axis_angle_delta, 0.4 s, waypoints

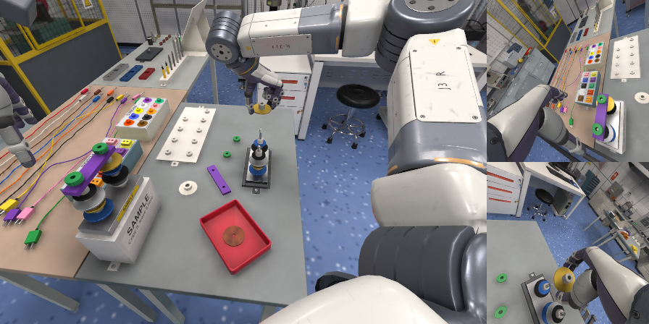R 542 -417 206, 0 -2 -100, -12 -99 2, 48, tips 15 14 124, 24 77 126, 6 77 125, -10 42 56, -22 42 51. L 524 63 328, 0 0 -100, -100 0 0, 96, tips 15 12 123, 21 -106 124, 4 -106 125, -13 -107 122, -28 -104 102. Base. Head -36 45. Camera 117 -48 537, 58 -42 -70, -58 -81 0

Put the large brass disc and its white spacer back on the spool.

right position: -0.1 -0.2 -5.3; rotation: -0.67 0.57 -0.47 0.1; gripper: 3.4; thumb: 0.1 1.1 -0.1; index: -0.1 -0.8 -0.1; middle: 0.0 -0.4 -0.1; ring: 0.0 -0.1 0.0; little: 0.1 -0.1 0.1
left position: 0.0 0.0 0.0
base: 0.0 0.0 0.0
